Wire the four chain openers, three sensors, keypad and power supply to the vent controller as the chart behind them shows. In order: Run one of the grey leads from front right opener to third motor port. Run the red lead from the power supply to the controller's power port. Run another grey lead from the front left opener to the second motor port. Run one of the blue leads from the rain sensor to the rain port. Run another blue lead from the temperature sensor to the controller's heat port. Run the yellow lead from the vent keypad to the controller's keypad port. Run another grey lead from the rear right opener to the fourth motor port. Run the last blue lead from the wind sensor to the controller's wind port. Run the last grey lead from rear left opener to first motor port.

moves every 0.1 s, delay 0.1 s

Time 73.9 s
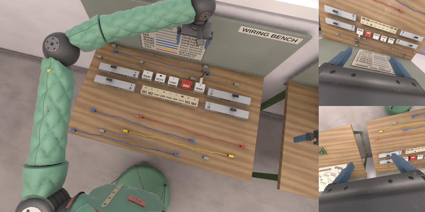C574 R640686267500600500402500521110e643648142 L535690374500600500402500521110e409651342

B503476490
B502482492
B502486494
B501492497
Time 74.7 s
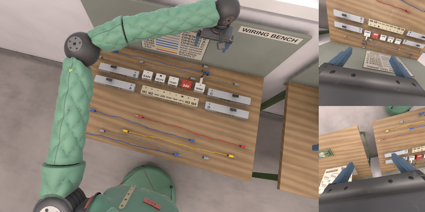C574 R653686260500600500403500524110e654649134 L551689371500600500403500524110e428651343

hold
hold
hold
hold
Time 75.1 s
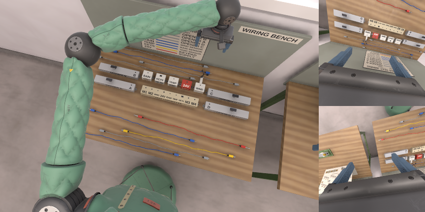C574 R653686260500600500403500524110e654648134 L552690371500600500403500524110e429651343

R497497499
hold
R498499499
R498500499
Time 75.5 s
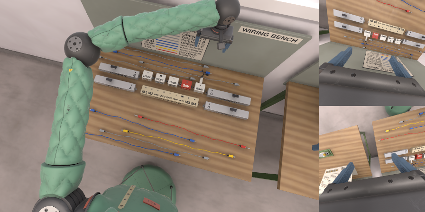C574 R653686260500600500403500524110e654649134 L552690371500600500403500524110e428651343

R497502501501501502500
R494504504502502503500
R492506507503502504500
R489509511503503506500
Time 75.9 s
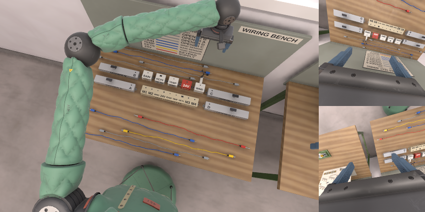C574 R652688262497600502404496526110e654649134 L552690371500600500403500524110e428651343

R486511513504504508500
R484513515505505509500
R481513518505505510500e511525516
R478515521505506512500e512528520
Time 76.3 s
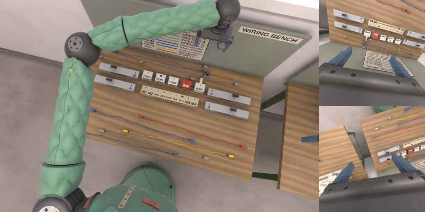C574 R646693268485598508407483532110e656653137 L552690371500600500403500524110e428651343

R476515523505508514500e511527520
R473516525505509516500e511529522
R470515528505509517500
R467514531504510519500
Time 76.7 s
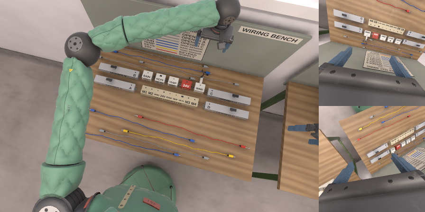C574 R636701279465592518417461540110e659662142 L552689371500600500403500524110e428651343

R465512532503512521500
R464511533502513522500
R461510536501514524500
R461507537499514525500
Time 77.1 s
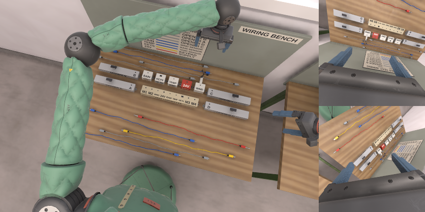C574 R621707294443577529442437552110e663671150 L552690371500600500403500524110e428651343

R460505539497514526500
R459504540495515528500e506535537 Le510505500
R458503542493516529500e505529538
R457501545491517531500e503530542
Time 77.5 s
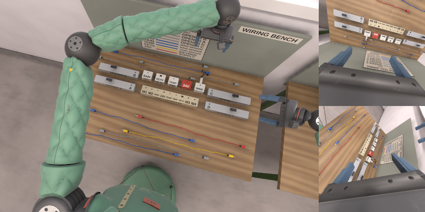C574 R605710310425553539481426564110e665684162 L552690371500600500403500524110e428651343

R454502548487517533500e502533547
R458503546485516531500e500529546
R461504544484515530500e498526545
R461507545481515531500e496526548
